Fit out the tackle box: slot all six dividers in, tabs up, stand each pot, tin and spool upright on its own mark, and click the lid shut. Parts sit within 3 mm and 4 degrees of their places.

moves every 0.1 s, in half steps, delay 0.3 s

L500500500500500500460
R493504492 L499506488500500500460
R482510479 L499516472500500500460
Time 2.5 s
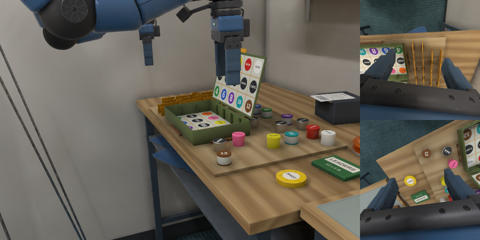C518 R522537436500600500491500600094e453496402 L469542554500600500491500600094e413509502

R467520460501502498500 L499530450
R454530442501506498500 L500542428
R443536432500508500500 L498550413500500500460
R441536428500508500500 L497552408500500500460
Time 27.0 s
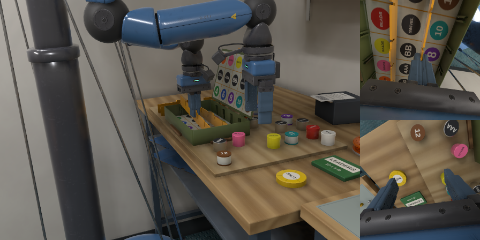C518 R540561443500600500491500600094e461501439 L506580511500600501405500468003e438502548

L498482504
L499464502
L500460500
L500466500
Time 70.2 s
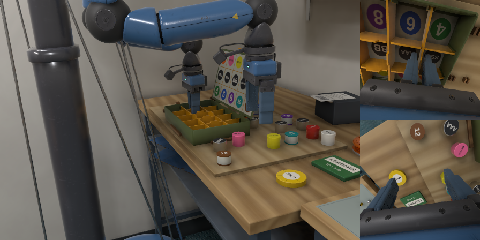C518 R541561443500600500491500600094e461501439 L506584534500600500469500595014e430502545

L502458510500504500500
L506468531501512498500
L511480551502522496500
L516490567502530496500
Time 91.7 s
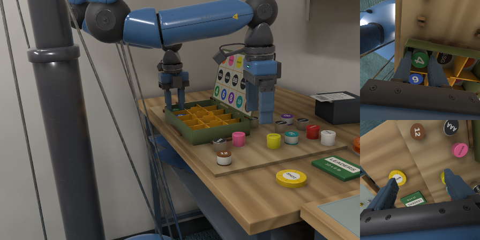C518 R541561443500600500491500600094e461501439 L490582536500600500595500531035e415497548

hold
hold
L500500500500500500493
hold
hold
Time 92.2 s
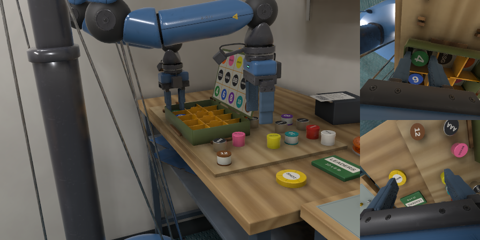C518 R541561443500600500491500600094e461501439 L490582536500600500595500531037e415497548

hold
L500490500
L500470500
L503460504500502500500
L506462510498504499500
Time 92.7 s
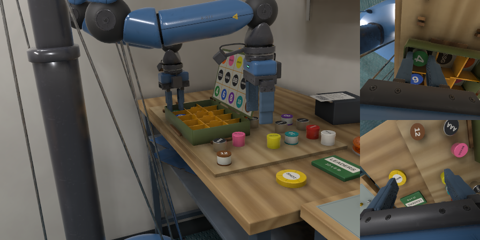C518 R541561443500600500491500600094e461501439 L490581536500600500595500531030e415497548

L519470524494508499500
L537480542490514497500
L553492562488522498500
L563500574486526497500
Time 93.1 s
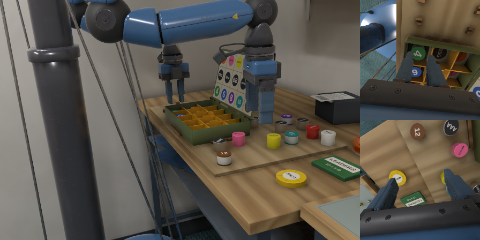C518 R541561443500600500491500600094e461501439 L491574538500600499596500529030e413497547

L567500579483528498500
L568498577482530500500
L572498565480530499500
L576500549480530499500
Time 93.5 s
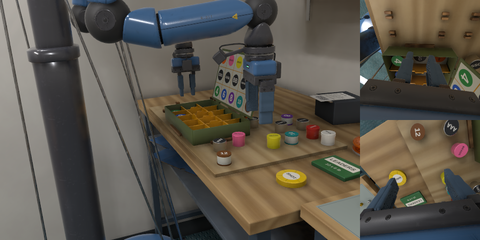C518 R541561443500600500491500600094e461501439 L503572552501599488599500513030e424500537

L577502534481532501517
L577504516482532504500
L576504497482530504500
L573502478484530505500
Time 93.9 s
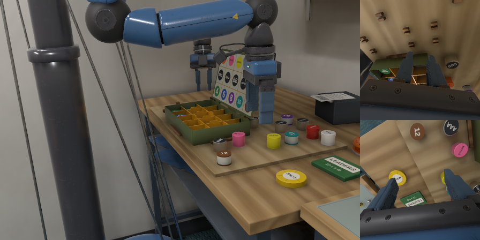C518 R541561443500600500491500600094e461501439 L519572565497596473599500490030e447503543

L563498459486532504500
L549494442489532503500
L532498440491526504500
L518506449494518503500
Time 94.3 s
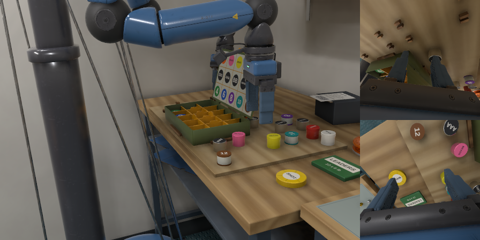C518 R541561443500600500491500600094e461501439 L535573563486591462594501466047e470499554

L505516464496512500500
L497522480498506499500
L497520494
hold
